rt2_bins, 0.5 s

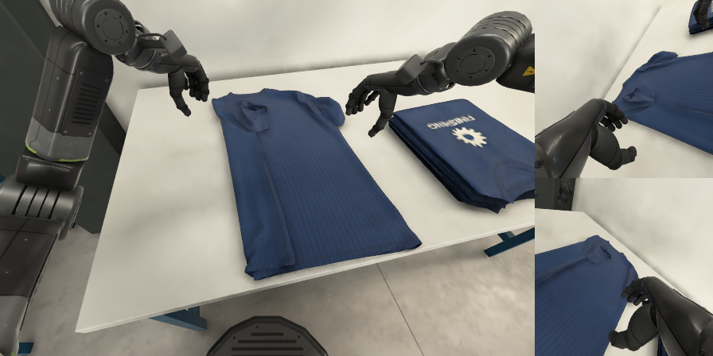R 562 -216 153, 2 12 -99, 92 39 7, 62, tips 15 8 124, 21 85 126, 4 86 125, -13 86 122, -27 88 109. L 592 164 178, 4 -2 -100, -91 41 -5, 42, tips 15 -18 124, 21 -75 125, 4 -75 125, -12 -76 122, -28 -78 109. Base. Head 0 43. Camera 152 -1 465, 62 0 -79, 0 -100 0

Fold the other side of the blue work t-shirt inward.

0 171 89 135 110 132 98 89 128 128 128 128 128 128 128 128 128 128 128 128 128 128 128 104 137 132 129 136 118 142 128 128 128 128 128 128 128 128 128 128 128 128 128 128 128 128 128 128 128 128
